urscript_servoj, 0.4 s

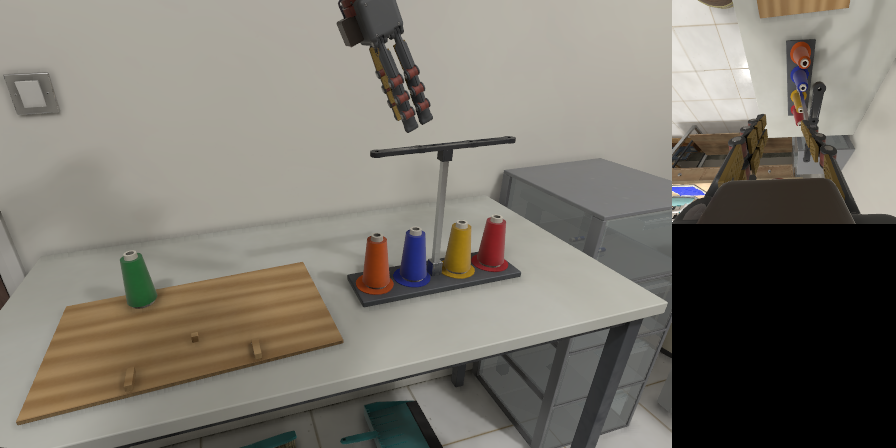R joints 42 5 19 71 -20 69 -126, 454 -492 385, -1 -41 -91, 100 -2 0, 56. Torso joints 102. Camera -155 -194 506, 87 -25 -43, -29 -96 -2
servoj([0.7273, 0.0902, 0.3359, 1.2478, -0.3430, 1.2029, -2.1959])
rq_move(147)
set_torso([0.102])

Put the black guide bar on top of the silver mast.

halt
